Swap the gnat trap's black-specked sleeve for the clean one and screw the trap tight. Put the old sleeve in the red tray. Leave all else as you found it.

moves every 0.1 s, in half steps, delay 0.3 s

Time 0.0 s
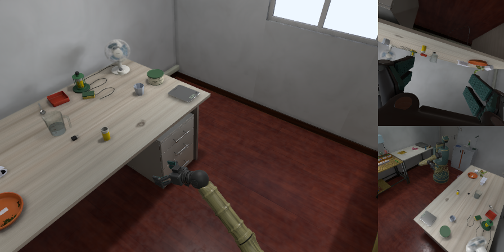C541 R464782484420536548447496415112e577821376

hold
R500496500
R500488500e500490500
R498478498e500478498
R498466498e500466498
R498458498e500460500
R498450498e500458502
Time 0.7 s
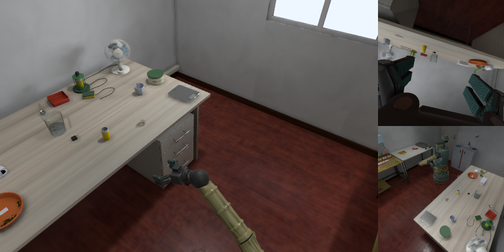C541 R464780484420536548447496415112e577820376

R496448498e500456504
R496456498e500462502
R498464498e500468498
R498462498e500466498
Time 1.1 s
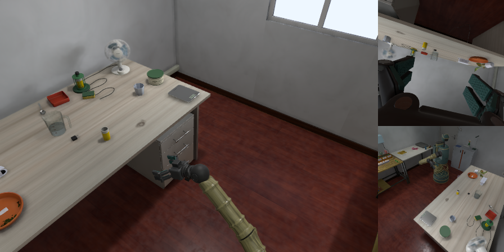C541 R464770484420536548447496415112e577811376

R498462498e500464498
R498464498e500466498
R498464498e500466498
R500464500e500466498
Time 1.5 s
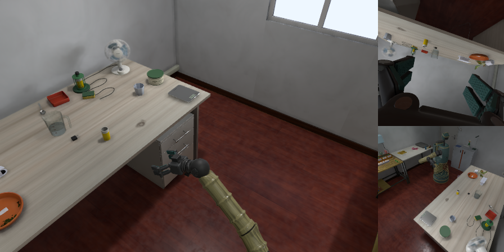C541 R464762484420536548447496415112e577803377

R500462500e500464498
R500460500e500462498
R498458498e500460498
R498456498e500458498
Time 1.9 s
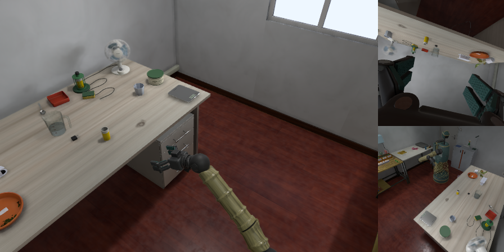C541 R464754484420536548447496415112e577795377

R498456498e500456498
R500456500e500456498
R498454500e500456500
R498454498e500458500
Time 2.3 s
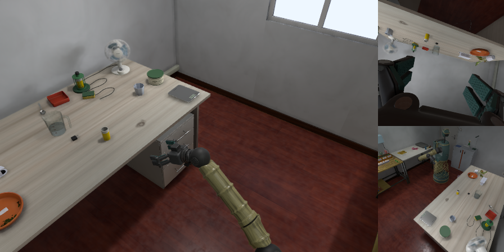C541 R464744484420536548447496415112e577785377

R498462498e500462496
R498474498e502468494
R498484498e502480496
hold
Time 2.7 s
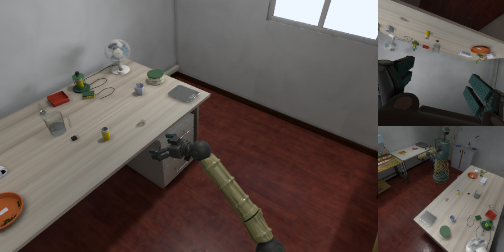C541 R464735484420536548447496415112e577775377

hold
hold
hold
hold
B500500499
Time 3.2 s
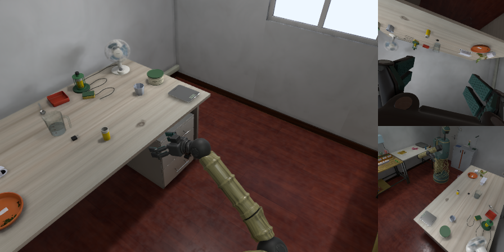C541 R464732484420536548447496415112e577771376

B503500494
B506500485
B509500476
R502498498 B513500467
B516499459
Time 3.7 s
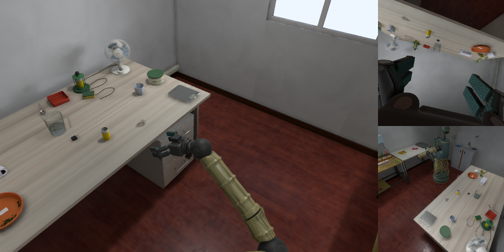C541 R466732484421536549446496416112e578771375

B519499451
R500500498 B522499446
R500498498 B524499440
B526498433
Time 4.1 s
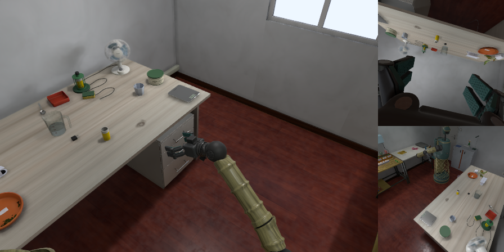C541 R486732484427536558437496422112e584771365

B528498428
B529498426
R498500500 B531498423
B532498420
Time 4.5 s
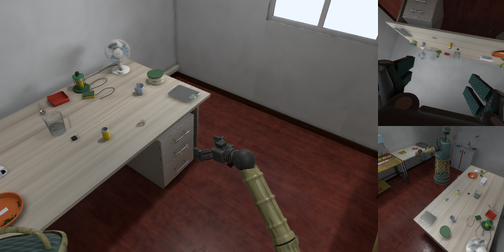C541 R522732479439536571423496436112e594771344

B532497419
B531497419
B531497422
R498498500 B530498425
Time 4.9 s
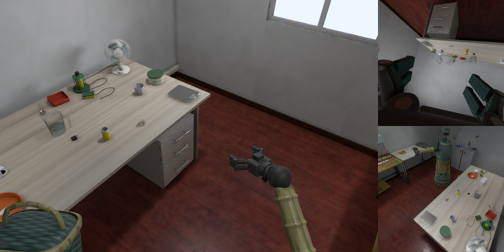C541 R562732463458536583410496456112e600771315

B529498427
B528498430
B526498434
B523498441
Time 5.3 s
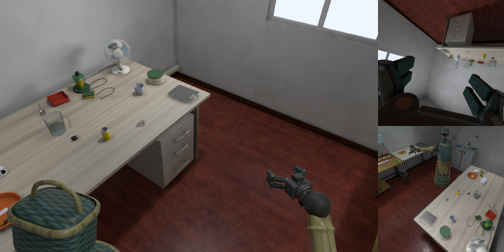C541 R597732438479536591402496479112e598771285

B521498448
R496498502 B518499455
B515499462
R494498504 B512499469
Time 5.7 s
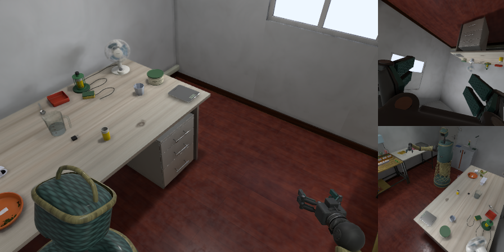C541 R621732411497536593400496498112e592771260

B509499477
R494496504 B505499486
R494496508 B502499494
B504499498
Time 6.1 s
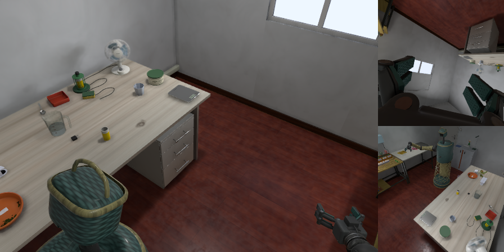C541 R632732395507536593400496509112e586771247

R494498504 B511499499
B518499500
B524499503
B531500504
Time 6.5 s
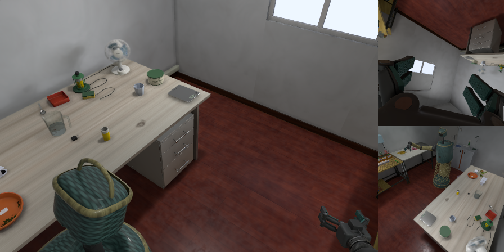C541 R634732393509536593401496511112e585770245

B538500505
B544500504
B550500504
B555500504
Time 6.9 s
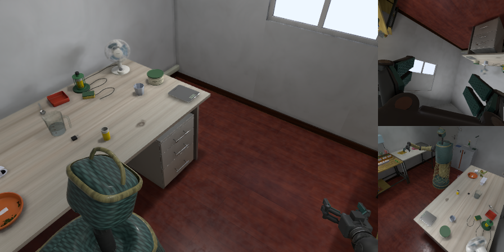C541 R640731403510536593401497512112e590770253

B559500504
B563501504
B566501503
B569501501
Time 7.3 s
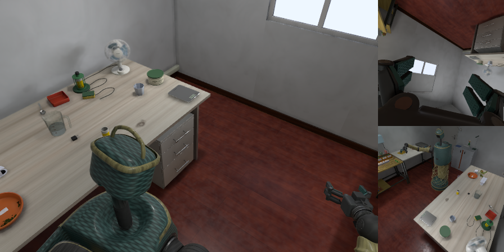C541 R650732423510536593401497512112e600770272

B570501500
B571501500
B572501499
B571500499
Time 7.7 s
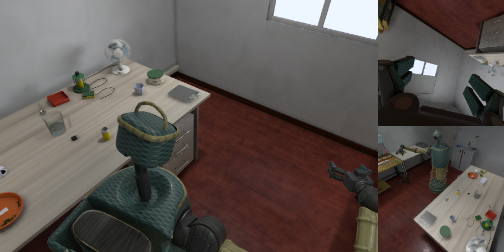C541 R664732450509536593401496511112e613771298

B569500498
B568500499
B565500500
B561500500
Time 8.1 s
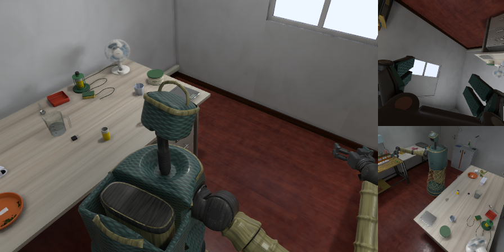C541 R679732478509536593401496511112e628771326

B557500500
B553500499
B548500499
B542500500
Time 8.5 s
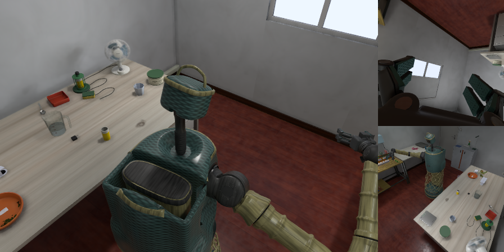C541 R692732502509536593401496511112e641771351

B536500500
B529500500
B522500500
B515500500
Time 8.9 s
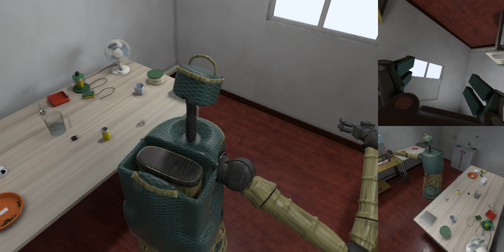C541 R702732520509536593401496512112e651771370

B508500499
hold
hold
hold
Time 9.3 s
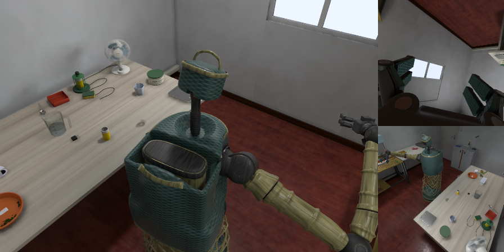C541 R706732528509536593401496511112e656771380

hold
hold
hold
B500500500
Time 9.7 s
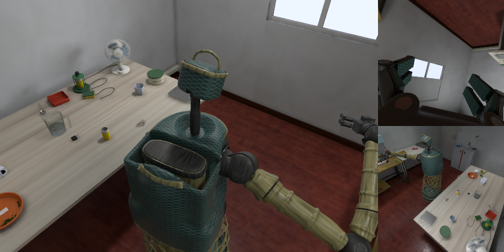C541 R706732528510536593401496512112e656771379

B501500503
B504500508
B506500515
B508500521
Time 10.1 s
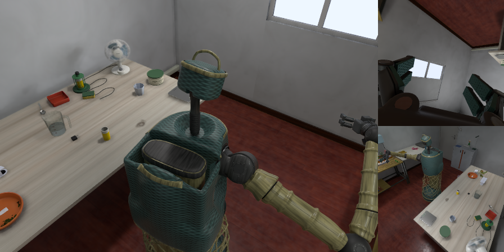C541 R706732528510536593401496512112e656771379

R496498506 B511500526
B514500532
B516501538
B518501543
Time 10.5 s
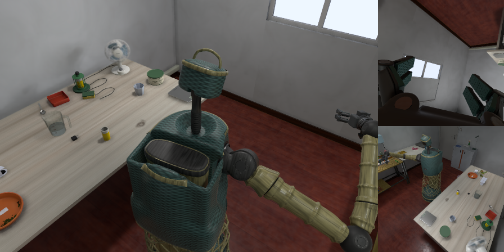C541 R704732541505536593400496507112e661771388

R492498506 B520501547
B522501552
B524501557
R488498505 B526502561
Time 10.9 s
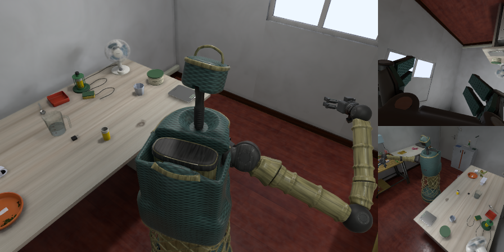C541 R697732572494536593400496495112e672770413

B528502565
R486496505 B529502567
B530502570
B532502574
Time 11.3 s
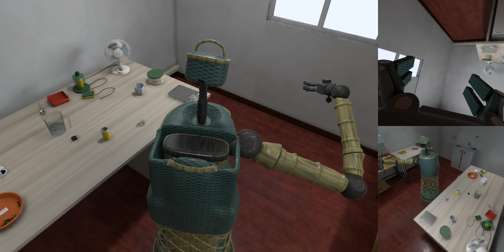C541 R679732616477536590403496476112e683769454

B533503577
B534503580
B535503580
R484494497 B536503580
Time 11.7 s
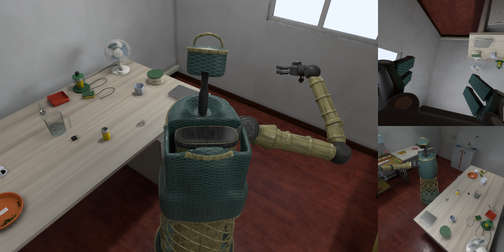C541 R647732665457536583410496456112e686768507

B536503582
B536503583
B535503584
B535503583
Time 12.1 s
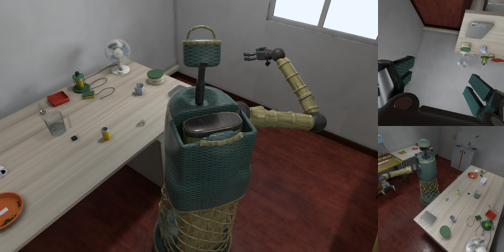C541 R598732710438535570424496435112e676767568

B536503582
R490498497 B535503581
B534503580
B534503578
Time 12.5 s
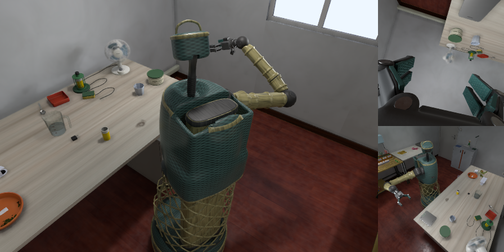C541 R537732742422535552444496417112e649766625

B533503575
B531503573
B530503570
R502500502 B528503565
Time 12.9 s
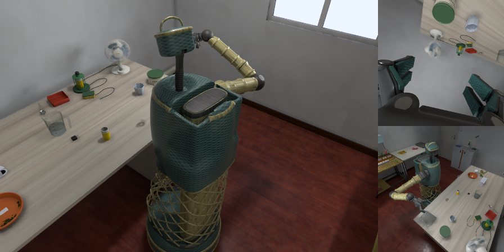C541 R472732757412536531466497406112e610766672

B527503561
R506502506 B525503557
B523502552
B521502547
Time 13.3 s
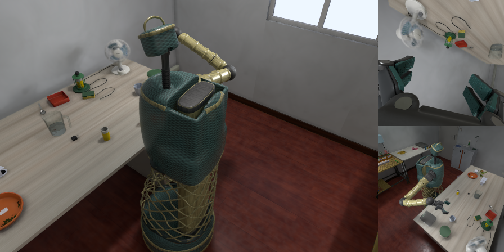C541 R415731755407536511487497401112e568767704

B519502543
R507506512 B517502539
B514502533
B512502527
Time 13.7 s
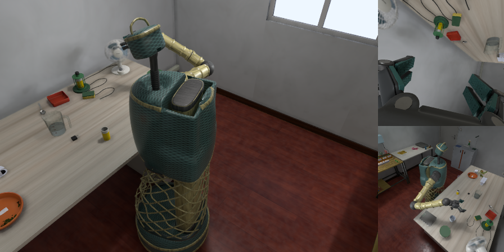C541 R372731747407536496503497400112e531768721

B510501522
B508501517
R506504506 B505501513
B502501508
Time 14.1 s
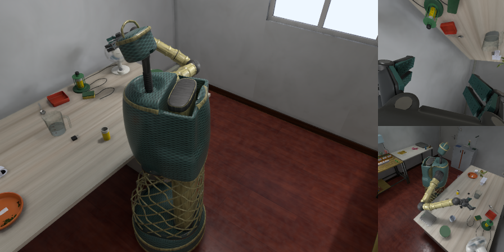C541 R348731739408536486513497401112e506770729

R503494490
hold
hold
hold
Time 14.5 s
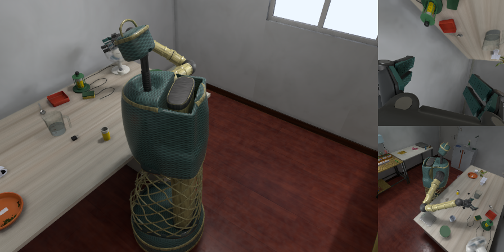C541 R342732739408536484516496401112e498771730

hold
hold
hold
hold
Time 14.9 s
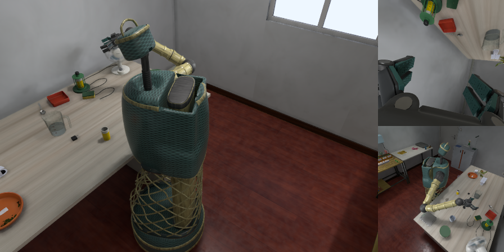C541 R341732738408536484516496401112e497770731

hold
hold
R494508504498502496500 B500500500
R484514507496502492497
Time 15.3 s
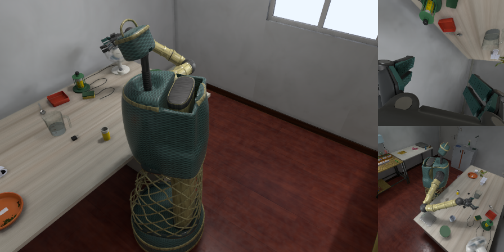C541 R341732737408536484516497401112e497770731

R467522512493504484500
R455532518491506478495
R445540519489508471500
R437544521488512467497
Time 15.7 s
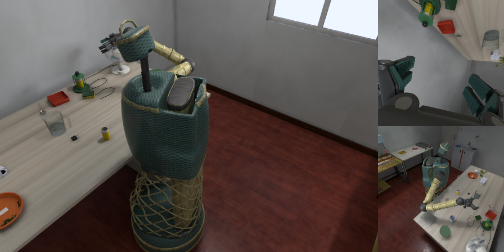C541 R338733737410540484515494401109e496768732

R433544519488514465500
R433542517490514465497
R433540515492514466500
R433540513492516466500
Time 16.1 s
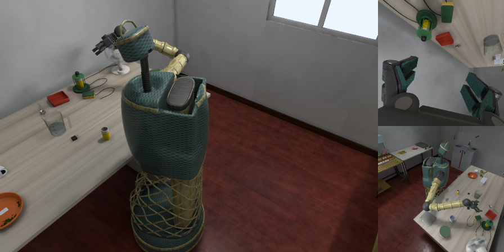C541 R325743742420558485505482402103e486754738

R433540511494518466500
R433540511494518466494
R431538510496518468500
R433540511496518468500
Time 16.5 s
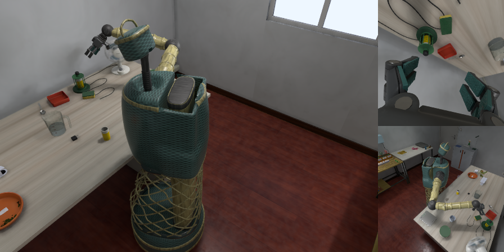C541 R311753747436576488489475404100e468735742

R435542513498520468500
R433540513500520468494
R435542515500520468500
R435544519500522468497
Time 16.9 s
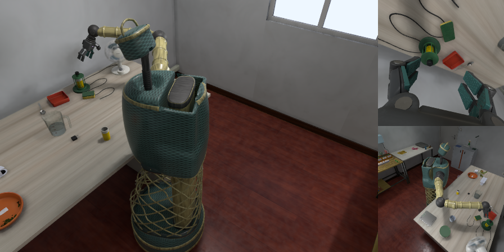C541 R296762752455589491470475408094e444718741

R435546521502522468500
R437544521504522470500
R445542521503520472500
R455538522505516476497
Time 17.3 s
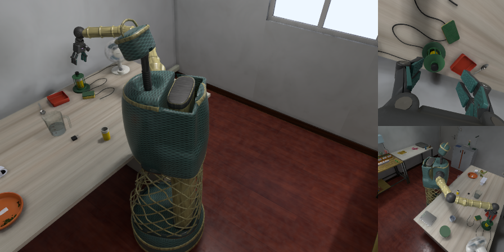C541 R280772756481598496448486416085e408706731

R469530520505512484500
R481520517502508492500
hold
R498498496502500500500
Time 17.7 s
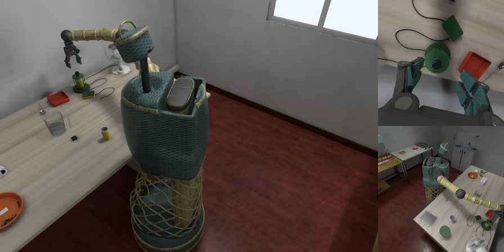C541 R270779758497600499437498422082e387708722

hold
R500498498
R500500502500508500500
R500500502500544500500
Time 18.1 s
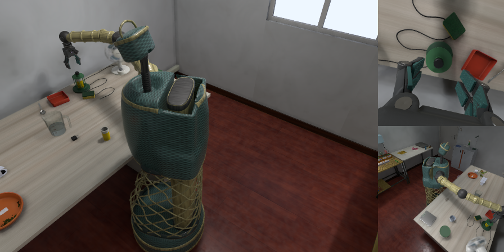C541 R268781760500600500436500424082e381710718

R500496498500582500500
R500494496500600500500
R502498496500604500500
R500500498500604500500
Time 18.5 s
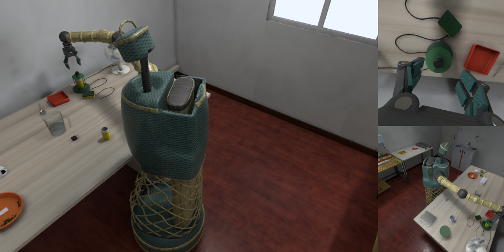C541 R268781760500600500420500440082e380710718

R500500498498602500500e493484490
R500496498500602500500
R500496498500604500500
R502498498500604500500
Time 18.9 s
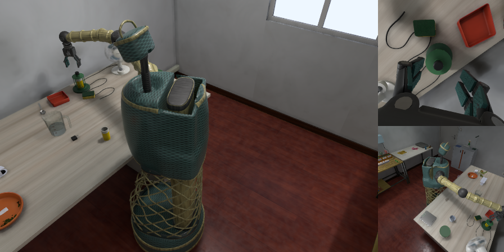C541 R268781760500600500401500515082e380708717

R500500498500602500500
R498498498500602500500e491482486
R500498498500604500500
R502502498500584500492
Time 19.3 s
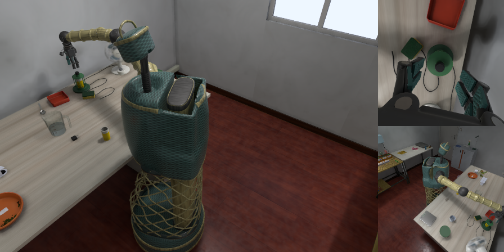C541 R268781760500600500441500581082e379704715

R504518500500544500500
R506534504500514500481
R508548504500506500500
R508550502500504500495
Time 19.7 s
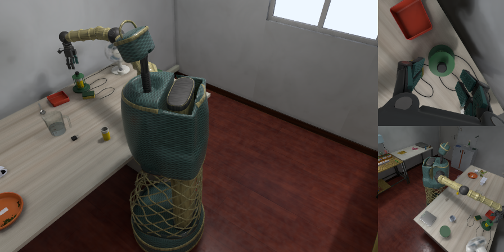C541 R268782760500600500504500600076e377701713

R506544500500504500500
R502532500500504500500
R500522500500504500500
R500512498
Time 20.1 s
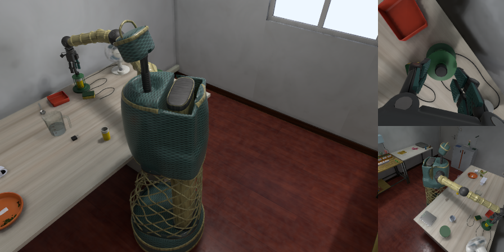C541 R270792761500600500509500600058e377705714

R502504498
hold
hold
hold
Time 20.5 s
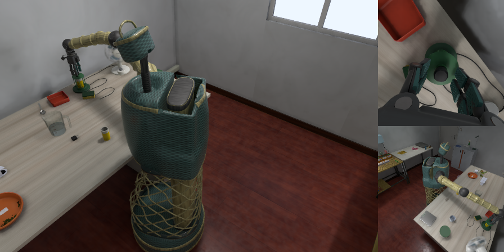C541 R270797761500600500512500599058e376708714

hold
hold
R500496496
hold
R500496498
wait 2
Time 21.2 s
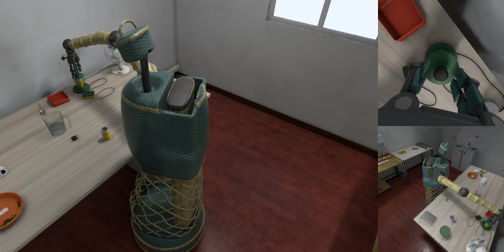C541 R270797761500600500512500599058e377707714

R500504500500500500491
R500508500500500500460
R500506498500500500460
R500500498500500500463
hold
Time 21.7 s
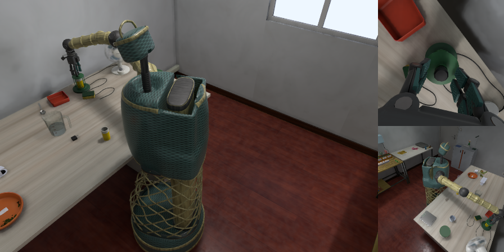C541 R270797761500600500512500599056e376708714

hold
R502504498500492500500
R502508498500478500500
R500508498500446500500
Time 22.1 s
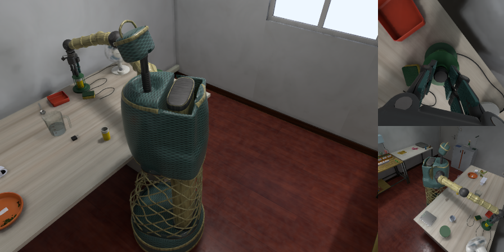C541 R270798761500600500512500599030e376708714

R500508498500414500500
R500508498500398500500
R502508500500396500500
R500508500500406500500
